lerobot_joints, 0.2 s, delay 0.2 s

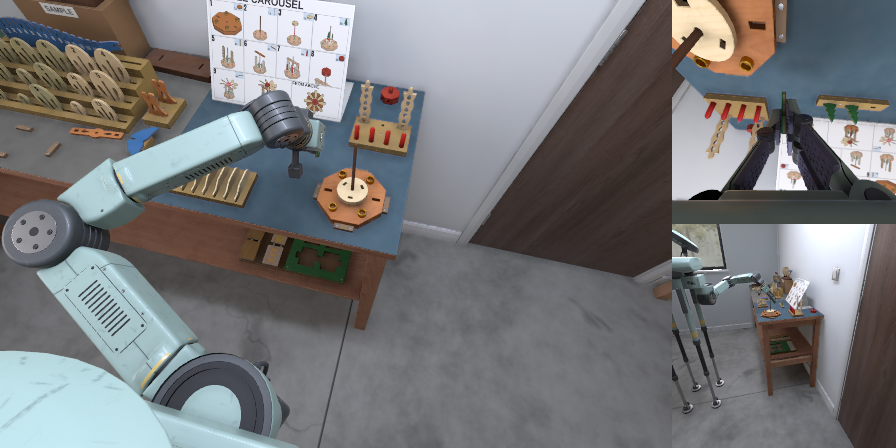R joints -69 101 75 117 100 72 124, 781 47 966, 60 -5 -80, -2 100 -8, 5. Torso joints 609. Base. Camera 254 -129 1541, 50 12 -86, 24 -97 0
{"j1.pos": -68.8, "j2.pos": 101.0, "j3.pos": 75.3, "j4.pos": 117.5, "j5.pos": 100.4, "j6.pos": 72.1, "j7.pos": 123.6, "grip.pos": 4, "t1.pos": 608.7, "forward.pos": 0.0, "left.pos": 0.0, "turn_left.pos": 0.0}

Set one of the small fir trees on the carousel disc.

{"j1.pos": -69.9, "j2.pos": 96.9, "j3.pos": 72.5, "j4.pos": 118.2, "j5.pos": 92.1, "j6.pos": 68.7, "j7.pos": 142.4, "grip.pos": 0, "t1.pos": 608.7, "forward.pos": -0.3, "left.pos": 0.0, "turn_left.pos": 0.0}
